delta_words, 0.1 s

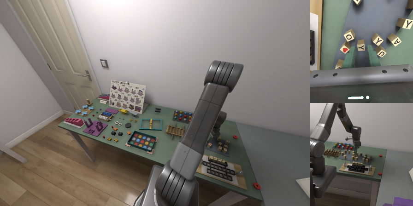R 406 687 471, 0 100 0, -7 0 100, 27. Base. Camera 751, 0 60 80, 100 0 0

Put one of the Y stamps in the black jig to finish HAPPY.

R down 7 near 1 tipaway 0 B500500500
